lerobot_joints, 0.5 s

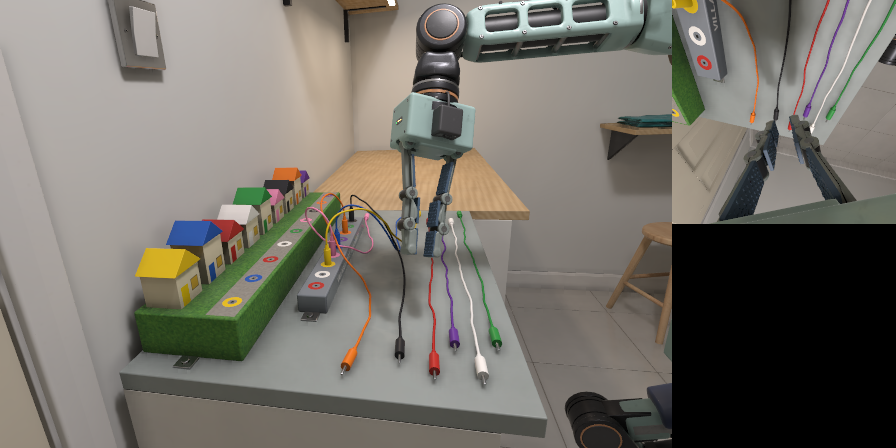R joints -11 21 -9 71 29 84 64, 560 163 117, 8 44 -90, -89 -38 -26, 21. Torso joints 43. Base. Camera 559 659 303, 21 -93 -31, -98 -21 -5
{"j1.pos": -11.2, "j2.pos": 20.9, "j3.pos": -9.5, "j4.pos": 70.7, "j5.pos": 29.3, "j6.pos": 83.5, "j7.pos": 64.2, "grip.pos": 15, "t1.pos": 43.0, "forward.pos": 0.0, "left.pos": 0.0, "turn_left.pos": 0.0}

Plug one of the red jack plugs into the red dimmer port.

{"j1.pos": -6.3, "j2.pos": 23.5, "j3.pos": -8.6, "j4.pos": 81.1, "j5.pos": 46.6, "j6.pos": 81.5, "j7.pos": 74.5, "grip.pos": 15, "t1.pos": 43.0, "forward.pos": 0.0, "left.pos": -0.1, "turn_left.pos": 0.0}
